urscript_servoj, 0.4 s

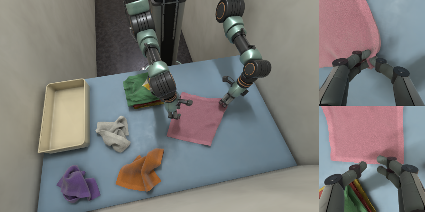R joints 26 -6 74 11 -95 32, 572 -124 118, 8 29 -95, 88 -47 -7, 19, tips 0 -18 145, 12 18 147, -12 18 147. L joints 21 -6 70 6 -85 -57, 559 138 56, 11 -21 -97, -50 83 -24, 0, tips 0 4 145, 12 -9 148, -12 -11 146. Torso joints 801. Base. Camera 804 -262 760, -39 9 -92, 22 97 0
servoj([0.4492, -0.1046, 1.2999, 0.1978, -1.6537, 0.5664]) # right
rq_move(217) # right
set_thumb([0.000, -0.018, 0.145]) # right
set_index([0.012, 0.018, 0.147]) # right
set_middle([-0.012, 0.018, 0.147]) # right
servoj([0.3733, -0.1108, 1.2274, 0.1045, -1.4800, -1.0003]) # left
rq_move(255) # left
set_thumb([0.000, 0.004, 0.145]) # left
set_index([0.012, -0.009, 0.148]) # left
set_middle([-0.012, -0.011, 0.146]) # left
set_torso([0.801])
set_base([0.000, 0.000, 0.0000])

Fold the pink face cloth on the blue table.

rq_move(216) # right
set_thumb([0.000, -0.019, 0.146]) # right
servoj([0.2630, -0.0904, 1.3848, 0.0870, -1.5487, -0.8935]) # left
set_thumb([0.000, -0.025, 0.125]) # left
set_index([0.012, 0.018, 0.133]) # left
set_middle([-0.012, 0.012, 0.135]) # left
set_base([0.000, 0.000, 0.0004])
